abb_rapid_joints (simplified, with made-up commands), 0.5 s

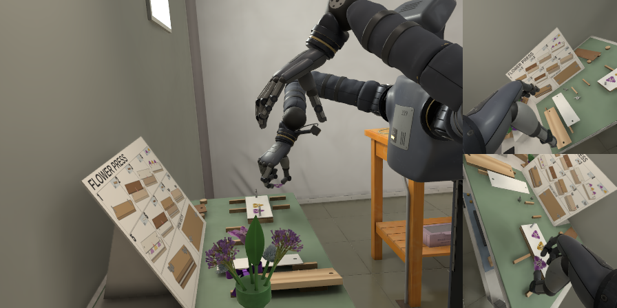R joints 110 36 -116 122 63 -47 61, 471 -45 68, -1 -1 -100, 79 62 -1, 20, tips 17 21 106, 17 69 108, 6 43 68, -10 41 61, -21 40 55. L joints 114 68 -71 115 88 -98 46, 456 301 321, 0 0 -100, -100 0 0, 96, tips 15 12 123, 21 -106 124, 4 -106 125, -13 -107 122, -28 -104 102. Torso joints 641. Base. Camera 546 1054 423, 5 -98 -21, -100 -3 -8
T_ROB_R: MoveAbsJ [110.3,35.8,-116.3,121.9,63.3,-46.8,61.2], v10, fine, tool0;
T_ROB_R: g_MoveTo 19.7;
T_ROB_R: Set_thumb [16.8,21.4,106.4];
T_ROB_R: Set_index [17.0,68.7,108.0];
T_ROB_R: Set_middle [6.4,43.5,68.2];
T_ROB_R: Set_ring [-9.6,40.7,60.6];
T_ROB_R: Set_little [-21.3,40.2,54.9];
T_ROB_L: MoveAbsJ [113.7,67.9,-70.8,115.1,88.3,-98.2,46.3], v10, fine, tool0;
T_ROB_L: g_MoveTo 96.0;
T_ROB_L: Set_thumb [15.1,12.0,123.1];
T_ROB_L: Set_index [21.1,-105.7,124.2];
T_ROB_L: Set_middle [4.0,-106.2,125.3];
T_ROB_L: Set_ring [-12.5,-106.9,121.5];
T_ROB_L: Set_little [-28.1,-104.4,102.2];
Set_torso [641.1];
Set_base [0.0,0.0,0.0];

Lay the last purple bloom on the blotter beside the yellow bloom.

T_ROB_R: MoveAbsJ [104.0,38.6,-111.6,107.7,101.4,-38.0,-7.1], v150, fine, tool0;
T_ROB_R: g_MoveTo 16.9;
T_ROB_R: Set_thumb [16.5,22.2,105.8];
T_ROB_R: Set_index [17.8,66.8,106.3];
T_ROB_R: Set_middle [6.4,43.5,67.2];
T_ROB_R: Set_ring [-10.6,41.7,59.6];
T_ROB_R: Set_little [-21.3,40.2,53.9];
T_ROB_L: MoveAbsJ [113.6,68.0,-70.9,115.3,88.2,-98.1,46.4], v10, fine, tool0;
Set_torso [642.3];
